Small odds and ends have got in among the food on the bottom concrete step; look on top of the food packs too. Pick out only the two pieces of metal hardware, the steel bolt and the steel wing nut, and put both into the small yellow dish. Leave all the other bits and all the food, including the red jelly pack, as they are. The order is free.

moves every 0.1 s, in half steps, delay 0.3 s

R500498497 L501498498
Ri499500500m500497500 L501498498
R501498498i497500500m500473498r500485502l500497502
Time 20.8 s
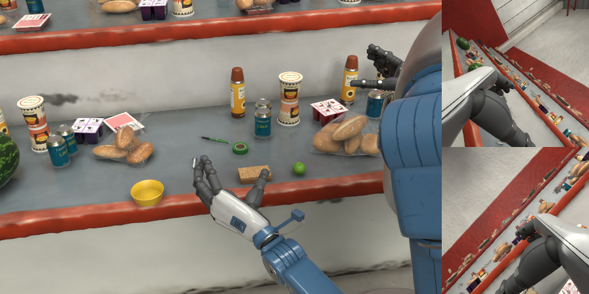C533 R616652599414483548550460577136t521485675i530648677m506649678r482650673l460647646e721674464 L503669484502486599596527501136t521515675i530352677m506351678r482350673l460353646e590689334

Ri494500500m501437479r501441491l502469509
Ri493500499m502423446r502416458l509424494
Rm503443439r503428424l511413455
Rm502476455r501466433l506444432
Rm501495482r501493464l502483451
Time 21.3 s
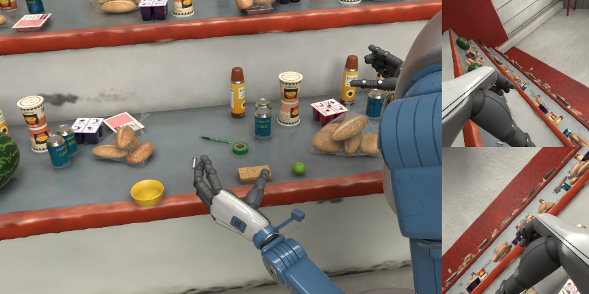C533 R616652599414483548550460577119t521485675i525648677m506602667r483610671l461628653e721674464 L503669484502486599596527501136t521515675i530352677m506351678r482350673l460353646e590689334

Rm500498491r501500491l501500480
Ri499501500m500500494r501501497l501501494
R501502498502502497500t500503501i499498500l501502495
R504512501507504491500t500507501i500494500l500502496
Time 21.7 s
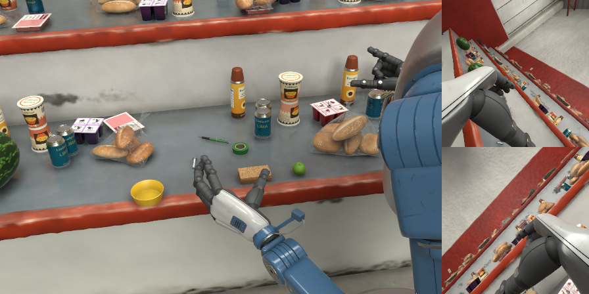C533 R616652599414483548550460577097t521484675i522643678m509562611r485556596l469554591e721674464 L503669484502486599596527501136t521515675i530352677m506351678r482350673l460353646e590689334

R508520509512508484500t500510501i500491500
R506522522516510480500t500511501i500491500
R501522531517512475500t500510500i500490500
R496520538519512472500t500510500i500490500
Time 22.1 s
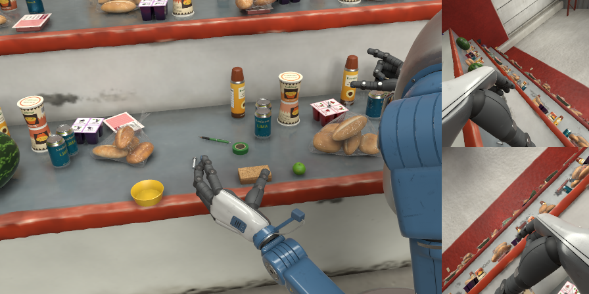C533 R617654599414486549550456574089t522489676i521638678m509562606r486557594l470556585e721674464 L503669484502486599596527501136t521515675i530352677m506351678r482350673l460353646e590689334

R496520540519514469500t500511500i500489500
R496518540519514466500t500511500i500489500
R496516538519512466500t500511500i500489500
R494516536519510466500t500510500i500489494
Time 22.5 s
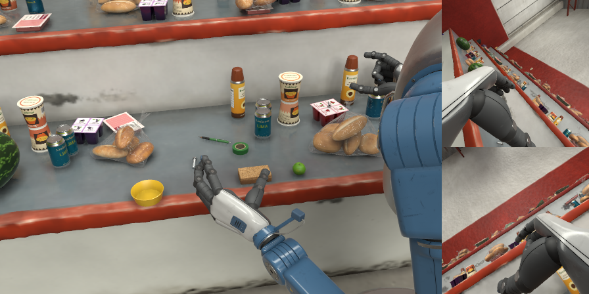C533 R617660606417494555546438564070t522503677i521626678m509562606r486557594l469556585e720675469 L503669484502486599596527501136t521515675i530352677m506351678r482350673l460353646e590689334

R494516536517510465500t500509499i500489488
R493516535517508465500t500509494i501490482
R493516535517508465500t500510486i502491484
R493514535516506464500t500509484i502491491
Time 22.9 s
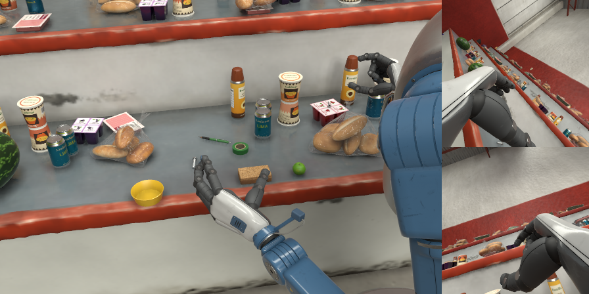C533 R616665615422506562534421551049t522516677i522610675m509562606r486557594l469556585e718677476 L503669484502486599596527501136t521515675i530352677m506351678r482350673l460353646e590689334

R494514533514506463500t500504491i502491497
R493514532514504463500t501504491i501494499
R493516532514504463500t502506494i501494500
R493516532512502461500t502509494
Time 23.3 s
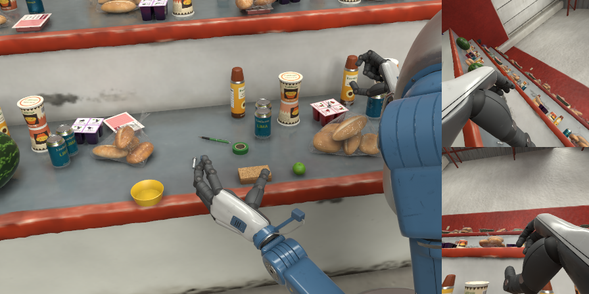C533 R615669623428518567514409540030t522528662i524598657m509562606r486557594l469556585e718677484 L503669484502486599596527501136t521515675i530352677m506351678r482350673l460353646e590689334

R493516532511502460500t501510498i500497500
R493518532511500460500t501508499
R493518532510498462500t500502498i501494497m500500498r500500499l501500498
R491518534508498461500t500498500i500499500m501500500r500499500l501500500
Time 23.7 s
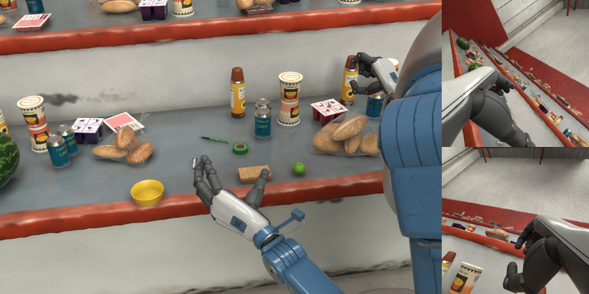C533 R614674631436530571490405531019t524536655i525591657m509562606r486557594l469556585e721675492 L503669484502486599596527501136t521515675i530352677m506351678r482350673l460353646e590689334

R491518534506496459500t500500501m500500501
R491520531505496461500t501503500i500499500m500500501r500500501
R493522532505494461500t500503500i499501500
R491526531504492460500t500502500
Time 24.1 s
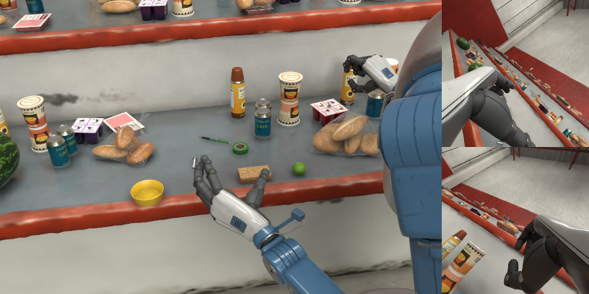C533 R612679638446542573463410524014t524539654i525588656m509562605r486557593l470556584e724670502 L503669484502486599596527501136t521515675i530352677m506351678r482350673l460353646e590689334

R491524534501490460500
R493526532501490460500i500501500
R493528532500490462500
R491532531498488460500
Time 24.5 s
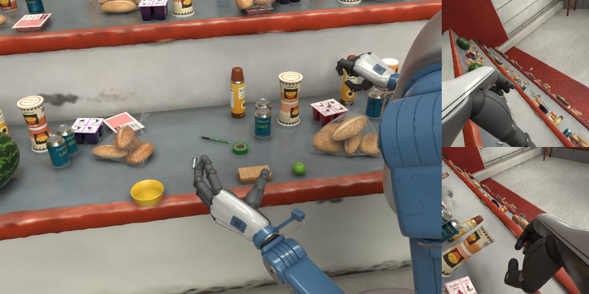C533 R611685645456554572439423519012t524542655i525590656m509562605r486557594l470556585e729661516 L503669484502486599596527501136t521515675i530352677m506351678r482350673l460353646e590689334

R491534531497486462500
R490536533496484464500
R492540529493484464500
R493540528491484465500
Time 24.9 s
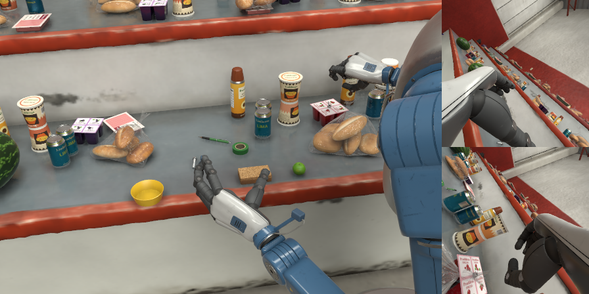C533 R609693652466565569419443513012t524543655i525590656m509562605r486557594l470556585e733646534 L503669484502486599596527502136t521515675i530352677m506351678r482350673l460353646e590689334

R493542522492486468500
R492540519493486474500
R495534516493486477500
R499522512495490484500 L500498497
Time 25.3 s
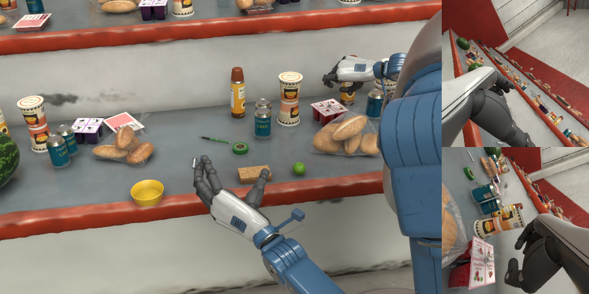C533 R608703658476575562406465506012t524543655i525590656m509562605r486557594l470556585e730623557 L503669484502486599596527502136t521515675i530352677m506351678r482350673l460353646e590689334

R502512507496494489500
R503512500497496495500
R500506500497496495500
R503508500
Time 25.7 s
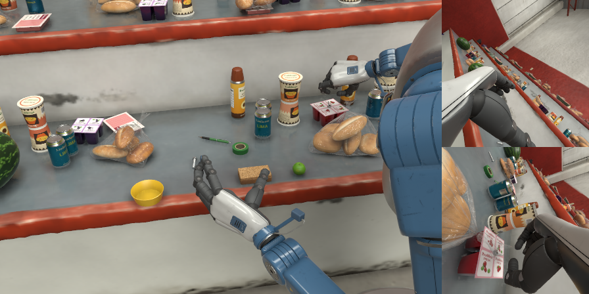C533 R607710662482580557402479499012t524543655i525591656m509562605r486557594l470556585e720606573 L503669484502486599596527502136t521515675i530352677m506351678r482350673l460353646e590689333

R502498501500498497500
hold
L501498498
hold
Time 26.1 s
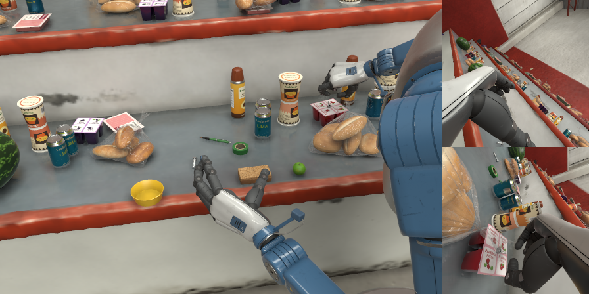C533 R607713663484582555402482497012t524543655i525591656m509562605r486557594l470556585e716601577 L503669484502486599596527502136t521515675i530352677m506351678r482350673l460353646e590689333

hold
hold
R502494494
R503492492
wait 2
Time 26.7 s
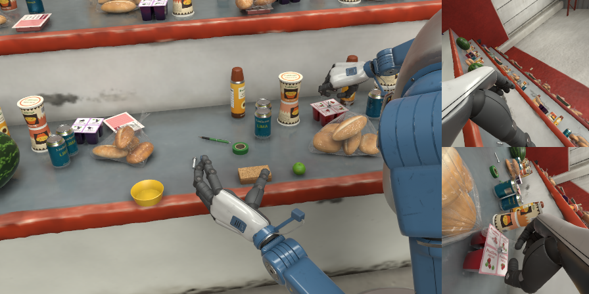C533 R607713662484582555402483497012t524543655i525591656m509562605r486557594l470556585e715601577 L503669484502486599596527501136t521515675i530352677m506351678r482350673l460353646e590689333

hold
R491510493
R482522491
R482534491
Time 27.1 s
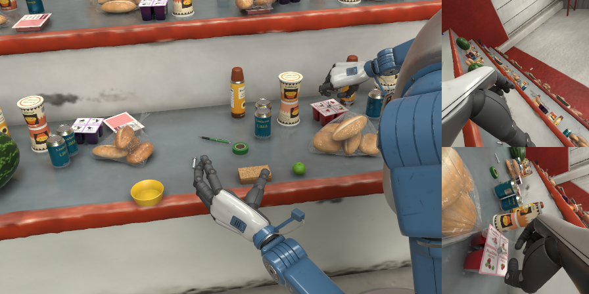C533 R607712662484582555402483497012t524543655i525591656m509562605r486557594l470556585e716600577 L503669484502486599596527501136t521515675i530352677m506351678r482350673l460353646e590689333

R490536497500498500500
R497532498
R498520499
R501510496
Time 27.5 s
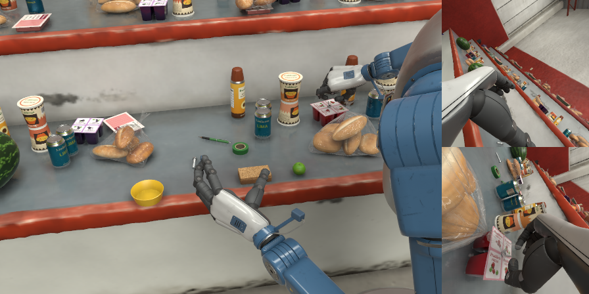C533 R604717661484582555402483497012t524543655i525591656m509562605r486557594l470556585e714605577 L503669484502486599596527501136t521515675i530352677m506351678r482350673l460353646e590689333

R502500497
R502500497
hold
hold
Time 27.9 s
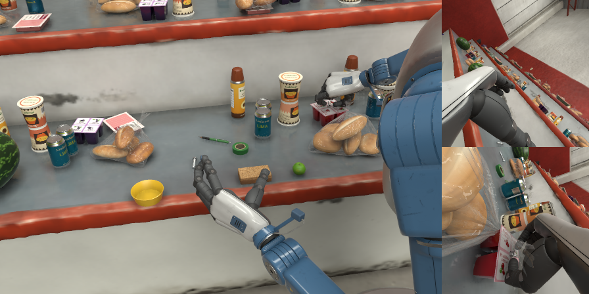C533 R604722661483582555402483496012t524543655i525591656m509562605r486557594l470556585e712609577 L503669484502486599596527501136t521515675i530352677m506351678r482350673l460353646e590689333

Rt501501500i500498500
Rt501504500i501495500
Ri500495500
Rt500504500i500495500
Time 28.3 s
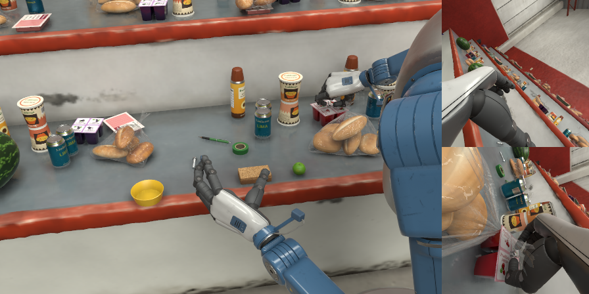C533 R604722661483582555402483496011t524543654i525591656m509562605r486557594l470556585e712609578 L503669484502486599596527501136t521515675i530352677m506351678r482350673l460353646e590689333

Ri500495500
Rt500502500i500495500
Rt501502500i501495500
Rt501503500i501495500
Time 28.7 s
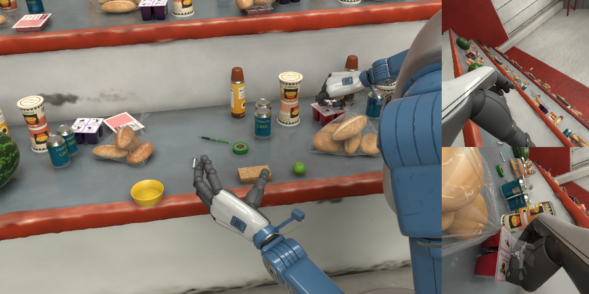C533 R604722661484582555402483496005t524547654i525585657m509562605r486557594l470556585e712609578 L503669484502486599596527501136t521515675i530352677m506351678r482350673l460353646e590689333

Rt501504501i501495500
Ri500495500
Rt500499500i500499499
Rt500503499i500496498m500500499r500500498l500500499
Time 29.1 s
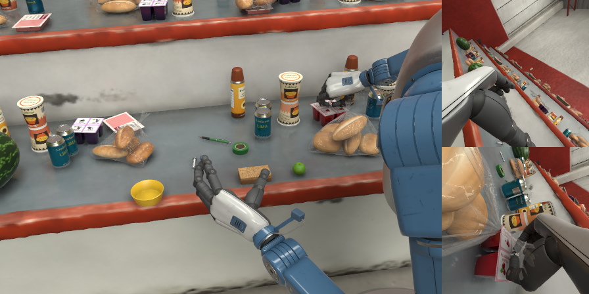C533 R604722661483582555402483496000t524550654i526580657m509562605r486557594l470556585e712609578 L503669484502486599596527501136t521515675i530352677m506351678r482350673l460353646e590689333

R501498498t500504498i501495497m500500496r500500496l500500496
R501488498m500500495r500500496
R501478498t501505498i501495498m500500495r500500496l501501496
R500464497i501494498m500500495r500500496l501501496
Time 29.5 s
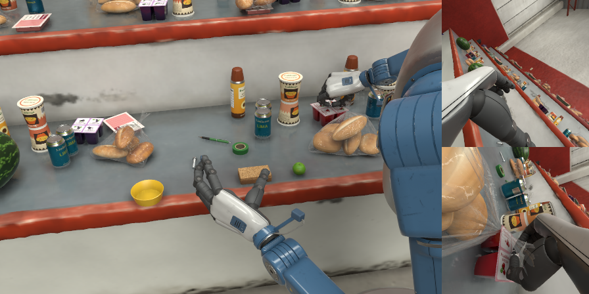C533 R604722661483582555402483496000t524551655i526578657m509562605r486557593l470556584e712609578 L503669484502486599596527501136t521515675i530352677m506351678r482350673l460353646e590689333

R500454497i501495498m500500496r500500496
R501448496t500503498i500497498m500500496r500501496l500501497
R501448498m500501497l500501497
R501464496r500502498l500501498
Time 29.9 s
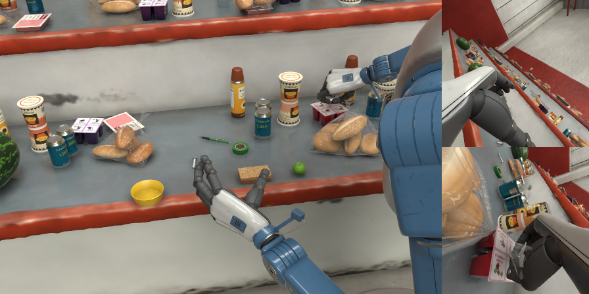C533 R604718661483582555402483496000t524551655i526577657m509562598r486557588l470557579e713606578 L503669484502486599596527501136t521515675i530352677m506351678r482350673l460353646e590689333

Rt501503499
Rt501504499
R501496498t501503499l501500501
hold
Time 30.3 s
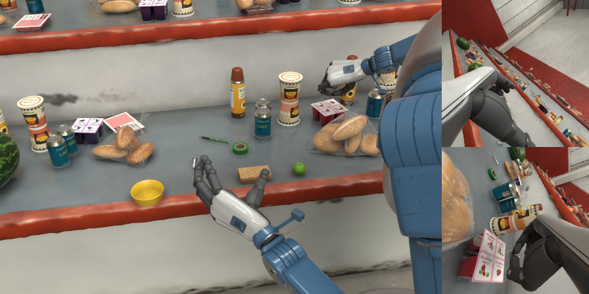C533 R604710661483582555402483496000t524551655i526577657m509563594r486558584l469558576e714599578 L503669484502486599596527501136t521515675i530352677m506351678r482350673l460353646e590689333

hold
R490488480
R477480464
R459480445
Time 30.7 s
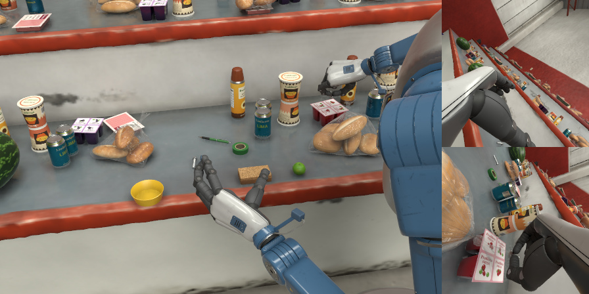C533 R604710661483582555402483496000t524551655i526577657m509563594r486559584l470558576e714599578 L503669484502486599596527501136t521515675i530352677m506351678r482350673l460353646e590689333

R446484435
R434488423500500503500
R424490418500498503500
R418492416500498503500
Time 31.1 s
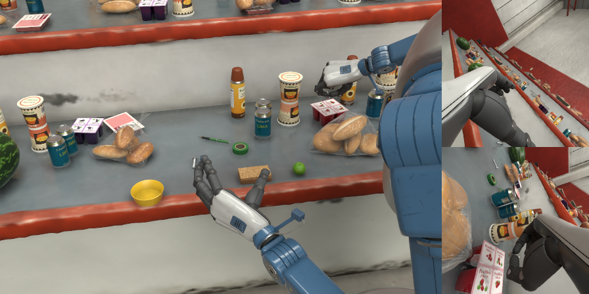C533 R598707654483582555402483496000t524551655i526577657m509563594r486559584l470558576e716600577 L503669484502486599596527501136t521515675i530352677m506351678r482350673l460353646e590689333

R414492418500498503500
R416496416t500504498r499501499l500500499
R413496419499498504500t500505498i501496498m500500498r499501498
R412498421i501495498m500501497r499501497l500501497e459584488
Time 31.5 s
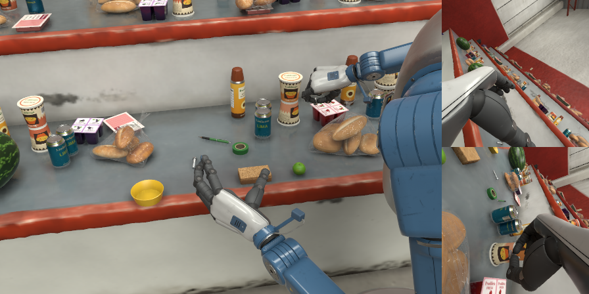C533 R582706638483582555402482496000t524551655i526577657m509563594r486559584l470558576e717613573 L503669484502486599596527501136t521515675i530352677m506351678r482350673l460353646e590689333

R412498424499498504500t501506497m500501496r500501497e451582487
R411498425t501507497i501494497r500501497l500501498e444586484
R409498424m500500498r500501498e438588479
R408500426499498504500l500500499e430586479
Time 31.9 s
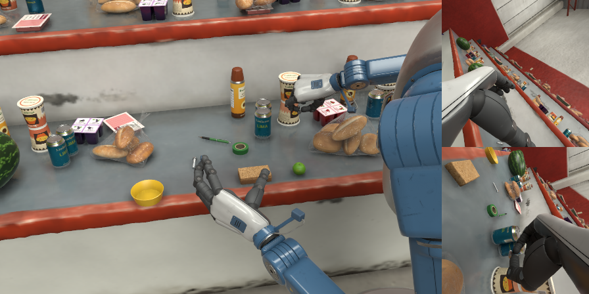C533 R564706622481582555402481496000t524551655i526577657m509563592r486560582l469559574e710631570 L503669484502486599596527502136t521515675i530352677m506351678r482350673l460353646e590689333

R407500427r500501499e426582478
R406500429i501493497e420580476
R406498429499498504500e415574472
R406500432e412568469
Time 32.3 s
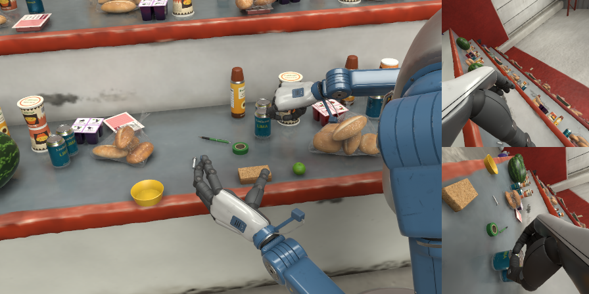C533 R545707608480582554402479495000t524551655i526577657m509564590r486560580l469559573e697649566 L503669484502486599596527502136t521515675i530352677m506351678r482350673l460353646e590689333

R405502433e409562470
R404502435500498503500e406558467
R404502435e405552466
R402502436499498504500e404546463
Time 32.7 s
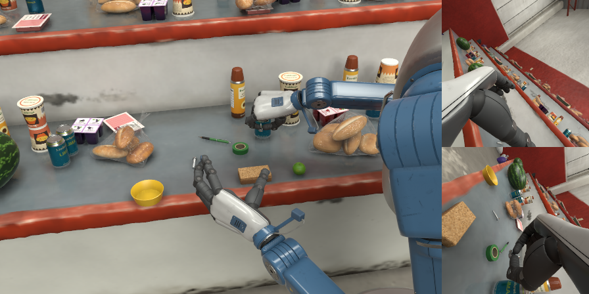C533 R526708594478582553403478495000t524551655i526577658m509564589r486561580l469559572e680664561 L503669484502486599596527502136t521515675i530352677m506351678r482350673l460353646e590689334

R402502441499498504500e403540462
R402504441
R402504441498498503500
R400504442499498504500
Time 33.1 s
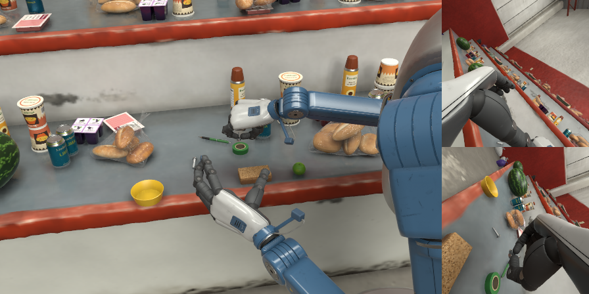C533 R505709582477582553403476494000t524551655i526577658m509564589r486561580l469559572e660675554 L503669484502486599596527502136t521515675i530352677m506351678r482350673l460353646e590689334

R401504445
R399506444500498503500
R399506447499498504500
R398508448
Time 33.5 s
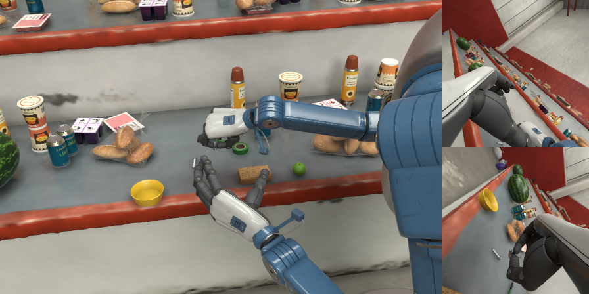C533 R485710570475582552403475494000t524551655i526577658m509564589r486561580l469559572e640681546 L503669484502486599596527502136t521515675i530352677m506351678r482350673l460353646e591689334

R399508451
R397508453499498504500
R398510456
R399514457
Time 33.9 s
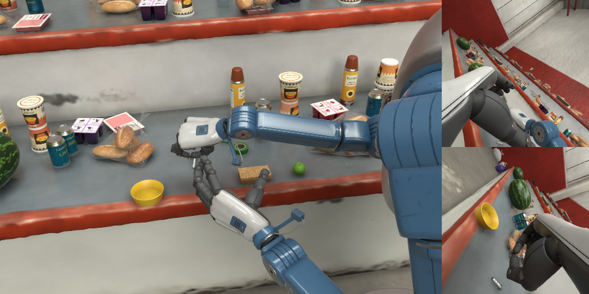C533 R463712560475582551404474493000t524551655i526577658m509564589r486561580l469559572e619683537 L503669484502486599596527502136t521515675i530352677m506351678r482350673l460353646e591689334

R400514460499498504500
R410516465
R423518472e428466469
R445522480e447468487
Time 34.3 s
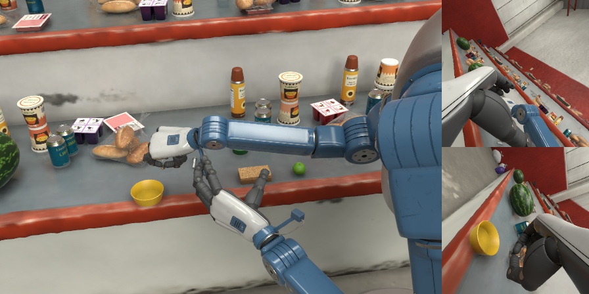C533 R441715550474582550404474493000t524551655i526577658m509564589r486561580l469559572e598679527 L503669484502486599596527502136t521515675i530352677m506351678r482350673l460353646e591689333

R463522489e463472502
R484516498499500504500e484484508
hold
hold
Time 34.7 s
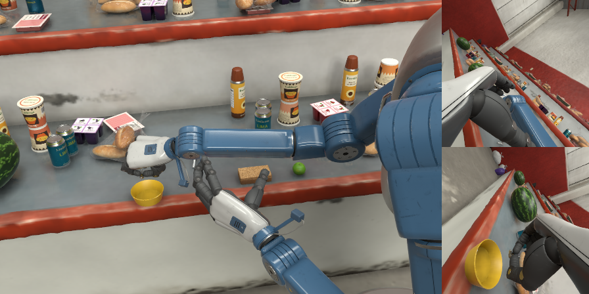C533 R426719544473582550404474493000t524551655i526577658m509564589r486561580l469559572e582672521 L503669484502486599596527502136t521515675i530352677m506351678r482350673l460353646e591689333

Rt500505498i501495496
Rt500503499i501496497m500500501r500500501l501500501
R502500501m500499503r500499503l501499502
R504508501m500499504l501499503e499496504
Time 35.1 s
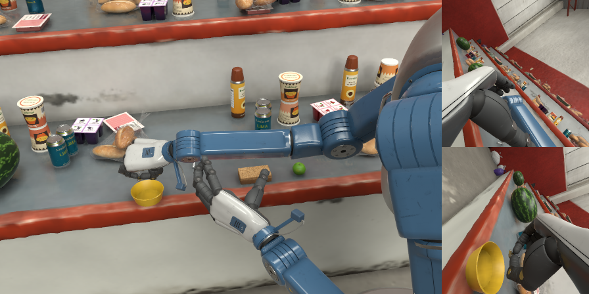C533 R425720544472582550404472493000t524551655i526577658m509564589r486561580l469559572e580670522 L503669484502486599596527501136t521515675i530352677m506351678r482350673l460353646e591689333

R508522499r500499503e502494514
R511536499e503496512
R507542501
R504538501t501504498m500500501l501499501
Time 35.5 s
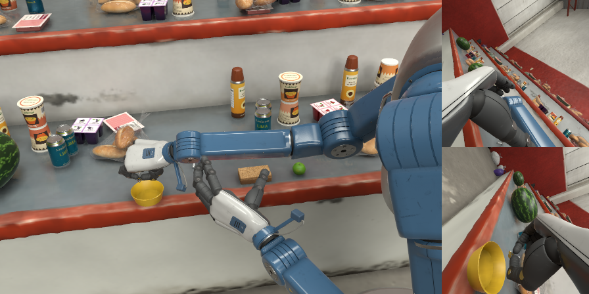C533 R425722544472582550404472492000t524551655i526577657m509563593r486560582l469558575e580670522 L503669484502486599596527501136t521515675i530352677m506351678r482350673l460353646e590689333

R503528500
R503516500t500502499i500498499
R503506500t499500500i500499500m500500499l500501499
Rt500499500i500501500
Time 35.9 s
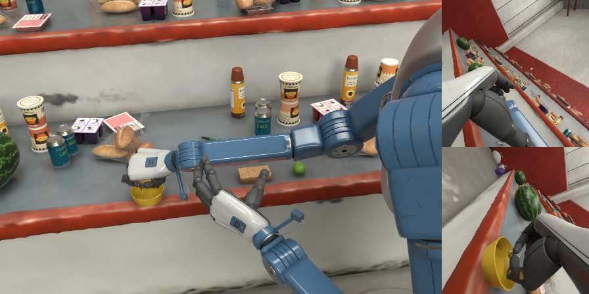C533 R426730544472582550404472493000t524551655i526577657m509562594r486560584l470557576e581670522 L503669484502486599596527502136t521515675i530352677m506351678r482350673l460353646e590689333

hold
Rt500498500i500502500
Rt500496500i499507500m500500503r500498504l500499502
Ri499507500r500498507
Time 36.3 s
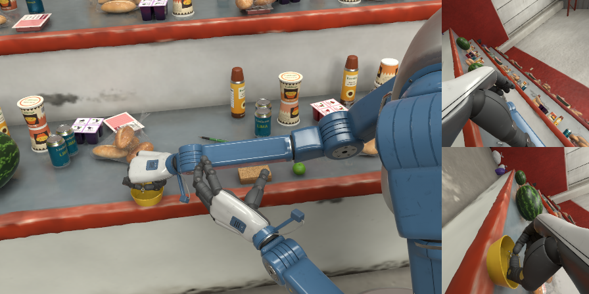C533 R426732544472582550404472493000t524550655i526577657m510562593r486559584l469558575e581671521 L503669484502486599596527501136t521515675i530352677m506351678r482350673l460353646e590689333

Rt501499499m499499510l501497505
Rt501501499r500500506l501498505
Rm499500507r500500503l501498504
Rt500501500m500500503r500500503l500500503
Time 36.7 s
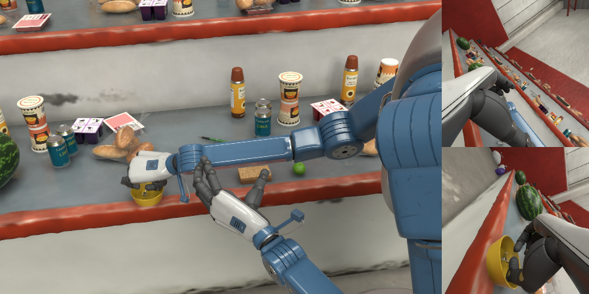C533 R426732544472582550404472493005t524546655i525584657m510562596r486557589l469557577e581671521 L503669484502486599596527501136t521515675i530352677m506351678r482350673l460353646e590689333

Rm500501502l500500502
Rl500500502
Rm500501501l501500502
hold
Rm500500501
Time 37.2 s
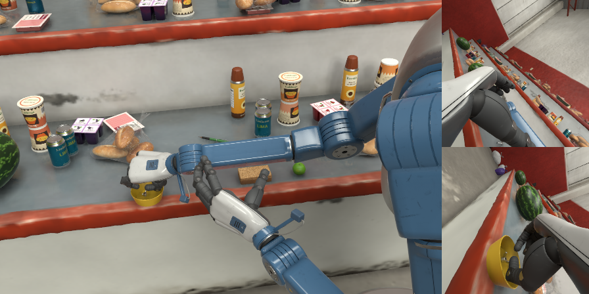C533 R426732544472582550404472493004t524548655i525585657m509562604r486557594l469555583e581671521 L503669484502486599596527501136t521515675i530352677m506351678r482350673l460353646e590689333

hold
R502498504
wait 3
R506476505497500500500
R513454513496500499500
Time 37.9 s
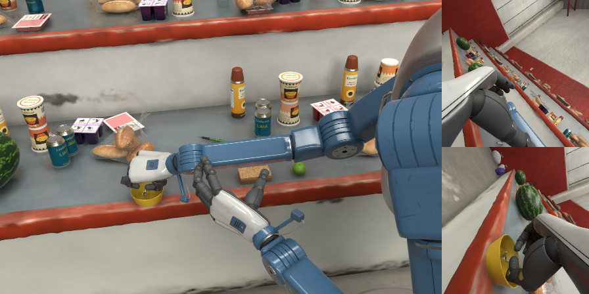C533 R426732544472582550404472493004t524548655i525585657m509562605r486557594l470555585e581671522 L503669484502486599596527501136t521515675i530352677m506351678r482350673l460353646e590689333

R528442532491500498500
R544446547488500496500
R564458568484502495500
R575470579481502492500t500499500i500501499
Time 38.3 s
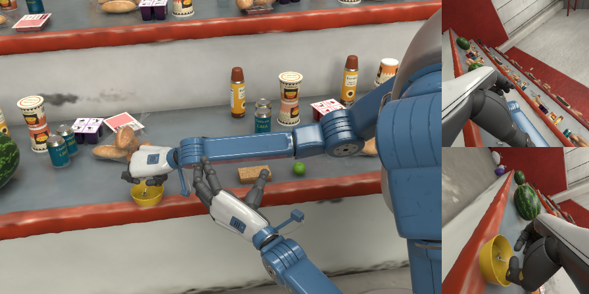C533 R427727546472583548404472493004t524548655i525585657m509562605r486557594l470555585e582671524 L503669484502486599596527501136t521515675i530352677m506351678r482350673l460353646e590689333

R583484588479502491500t500495500i499505499e565484586
R585490589478502493500e564480583
R585500589476502492500e565480576
R585508589477502490500e561478568
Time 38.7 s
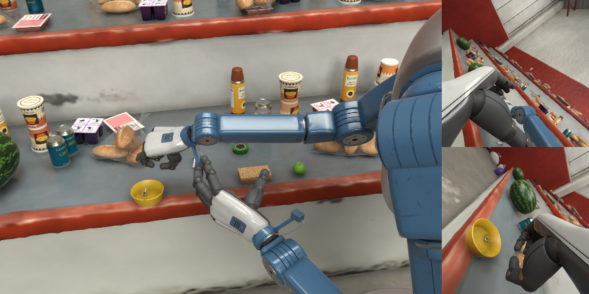C533 R440720559475589539403474497004t524548655i525586657m509562605r486557594l470555585e593671538 L503669484502486599596527501136t521515675i530352677m506351678r482350673l460353646e590689333

R582514590479502491500e556476562
R579518587481504492500e554476555
R572524577482502494500e545480543
R559530564485502493500e534484531
